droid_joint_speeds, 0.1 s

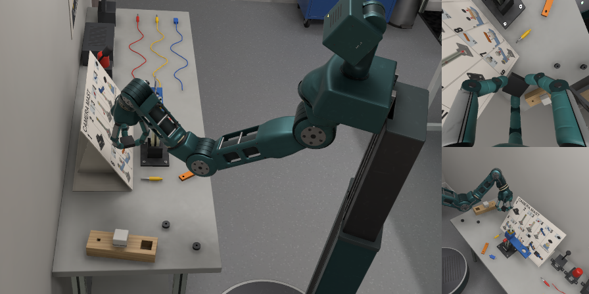R joints -5 46 92 -32 -107 -146, 601 -10 227, 1 0 -100, -68 73 -1, 36, tips 0 -24 151, 24 14 152, -24 14 152. Torso joints 666. Base. Camera 74 1103 1360, 15 -72 -68, -94 -31 12

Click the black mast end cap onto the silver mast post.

[0.43, 0.30, -0.16, 0.03, -0.02, -0.22, 0.85, 0.000, 0.000, 0.000, 0.000, 0.000, 0.000, 0.000, 0.000, 0.000, 0.000, 0.000, 0.000, 0.00]
